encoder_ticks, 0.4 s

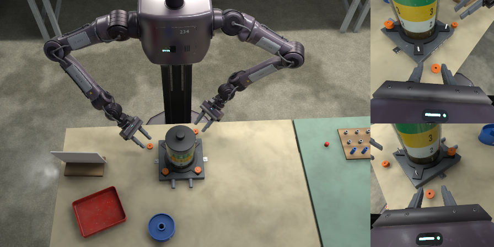R joints -5 71 -55 113 -4 1 -146, 328 -160 61, 41 65 -64, 84 -54 -1, 44. L joints 38 65 -124 120 33 -14 -145, 251 103 59, 47 -60 -65, -79 -61 0, 44. Torso joints 810. Base. Camera 1251 -11 1643, -54 2 -84, 4 100 0
1995,2853,1419,3335,2004,2061,389,44,2481,2783,634,3410,2421,1892,401,44,810,0,0,2048

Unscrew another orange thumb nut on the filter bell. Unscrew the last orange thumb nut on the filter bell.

2157,2748,1449,3267,1805,2039,423,44,2666,2804,695,3356,2110,2034,479,44,810,0,0,2048
